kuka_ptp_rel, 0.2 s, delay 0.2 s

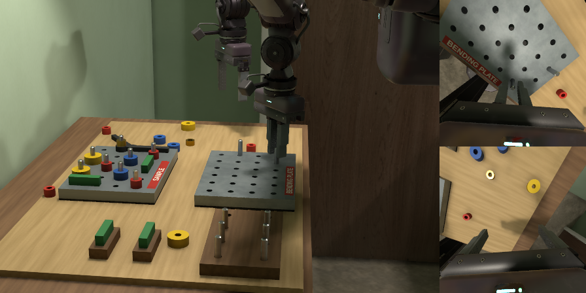R joints 121 61 -134 108 -70 8 -77, 444 -335 119, 0 0 -100, 50 -87 0, 110. L joints 96 -1 -110 106 -69 0 55, 324 -62 66, 1 0 -100, 63 -78 0, 20. Torso joints 779. Base. Camera 297 1242 523, 11 -94 -33, -99 -11 0

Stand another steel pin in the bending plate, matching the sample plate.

R: PTP_REL {A1 -0.16, A2 -0.16, A3 0.01, A4 -0.04, A5 0.12, A6 -0.05, A7 0.12}
L: PTP_REL {A1 4.68, A2 5.61, A3 -1.26, A4 6.57, A5 1.96, A6 2.01, A7 0.51}
SET_torso({t1 0.9})
